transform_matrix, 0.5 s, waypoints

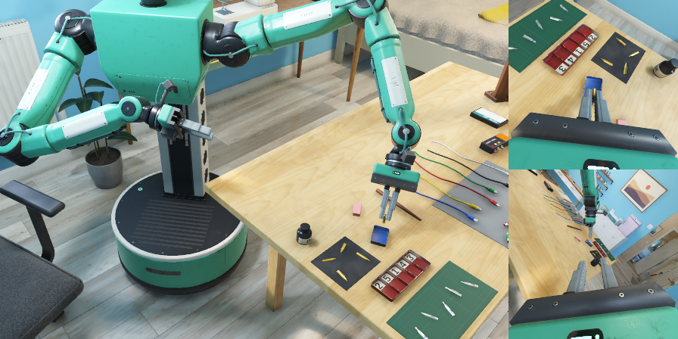R 399 234 183, 16 97 -16, 62 3 79, 26. L 498 707 55, 65 -16 -74, -24 -97 0, 6. Camera 1338 469 803, -79 -9 -61, -13 99 2
right matrix: -0.772 0.616 0.160 0.399 0.226 0.030 0.974 0.234 0.595 0.788 -0.162 0.183; gripper: 0.026
left matrix: 0.722 -0.237 0.650 0.498 -0.177 -0.972 -0.157 0.707 0.669 -0.001 -0.744 0.055; gripper: 0.006

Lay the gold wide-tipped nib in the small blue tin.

right matrix: -0.771 0.616 0.159 0.400 0.225 0.031 0.974 0.235 0.595 0.787 -0.163 0.183
left matrix: 0.721 -0.235 0.651 0.524 -0.177 -0.972 -0.156 0.700 0.670 -0.003 -0.743 0.021
